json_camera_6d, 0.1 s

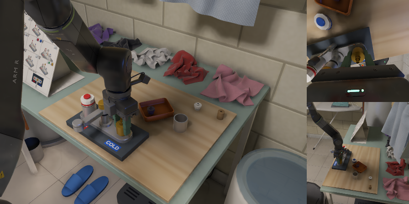R -95 77 788, -1 79 62, 66 46 -59, 37. Base. Camera 619, 1 -79 -61
{"arm": {"position": [-0.095, 0.077, 0.788], "rotation": [0.747, -0.406, 0.526, 0.665, 0.464, -0.586], "gripper": 0.037}, "base": [0.000, 0.000, 0.000]}

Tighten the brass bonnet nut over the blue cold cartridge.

{"arm": {"position": [-0.096, 0.077, 0.788], "rotation": [0.866, -0.305, 0.397, 0.501, 0.535, -0.681], "gripper": 0.022}, "base": [0.000, 0.000, 0.001]}
